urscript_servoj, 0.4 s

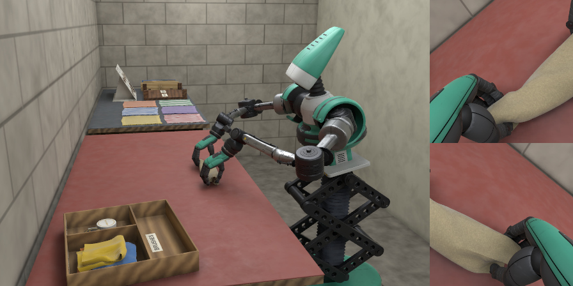R joints 84 49 -78 114 47 -69 64, 558 -97 16, 0 11 -99, 99 10 1, 22, tips 15 30 124, 21 67 126, 4 66 125, -13 67 122, -28 69 109. L joints 79 48 -72 115 45 -72 63, 552 95 15, 0 -10 -99, -99 10 -1, 21, tips 15 -29 124, 21 -66 125, 4 -65 125, -12 -66 122, -27 -68 109. Torso joints 156. Base. Camera 815 1693 641, -16 -95 -28, -99 17 0
servoj([1.4716, 0.8536, -1.3545, 1.9825, 0.8267, -1.1991, 1.1192]) # right
rq_move(197) # right
set_thumb([0.015, 0.030, 0.124]) # right
set_index([0.021, 0.067, 0.126]) # right
set_middle([0.004, 0.066, 0.125]) # right
set_ring([-0.013, 0.067, 0.122]) # right
set_little([-0.028, 0.069, 0.109]) # right
servoj([1.3802, 0.8385, -1.2576, 2.0041, 0.7883, -1.2541, 1.0930]) # left
rq_move(198) # left
set_thumb([0.015, -0.029, 0.124]) # left
set_index([0.021, -0.066, 0.125]) # left
set_middle([0.004, -0.065, 0.125]) # left
set_ring([-0.012, -0.066, 0.122]) # left
set_little([-0.027, -0.068, 0.109]) # left
set_torso([0.156])
set_base([0.000, 0.000, 0.0000])

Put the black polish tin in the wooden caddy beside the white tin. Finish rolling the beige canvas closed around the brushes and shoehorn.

servoj([1.4710, 0.8527, -1.3554, 1.9808, 0.8266, -1.1987, 1.1187]) # right
rq_move(196) # right
set_thumb([0.015, 0.031, 0.123]) # right
set_index([0.021, 0.064, 0.125]) # right
set_middle([0.004, 0.065, 0.124]) # right
set_ring([-0.013, 0.061, 0.122]) # right
set_little([-0.028, 0.063, 0.109]) # right
servoj([1.3790, 0.8386, -1.2578, 2.0037, 0.7876, -1.2530, 1.0931]) # left
rq_move(193) # left
set_thumb([0.015, -0.031, 0.124]) # left
set_index([0.021, -0.065, 0.125]) # left
set_middle([0.003, -0.067, 0.125]) # left
set_ring([-0.012, -0.062, 0.122]) # left
set_little([-0.027, -0.065, 0.109]) # left
